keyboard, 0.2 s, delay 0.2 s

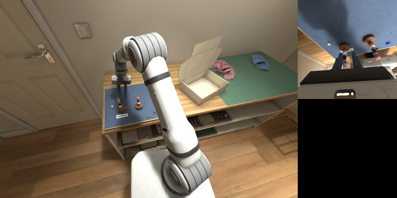R -169 552 493, -1 87 -50, 100 -1 -3, 29. Camera 1456, 0 77 64, 100 0 0

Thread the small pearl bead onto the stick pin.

> a29 f12 s7 e1
